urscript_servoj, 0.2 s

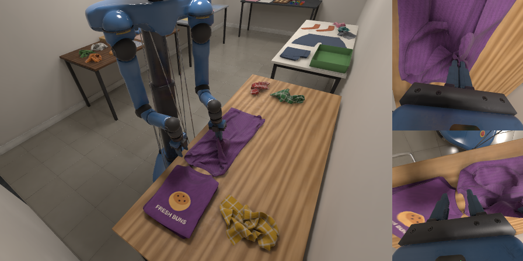R joints -14 -1 113 9 -109 -12, 413 -99 931, 1 16 -99, -48 87 14, 44. L joints -17 -5 116 -9 -103 -38, 419 146 926, 18 10 -98, 78 60 20, 6. Torso joints 767. Base. Camera 1127 -357 1798, -66 32 -68, 47 88 -4
servoj([-0.2389, -0.0141, 1.9657, 0.1654, -1.9016, -0.2011]) # right
rq_move(137) # right
servoj([-0.2970, -0.0930, 2.0275, -0.1503, -1.7904, -0.6640]) # left
rq_move(239) # left
set_torso([0.767])
set_base([0.000, 0.000, 0.0000])

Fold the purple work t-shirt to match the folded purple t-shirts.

servoj([-0.2390, -0.0136, 1.9649, 0.1654, -1.9013, -0.2011]) # right
servoj([-0.3616, -0.1627, 2.0259, -0.2243, -1.6572, -0.6138]) # left
rq_move(250) # left
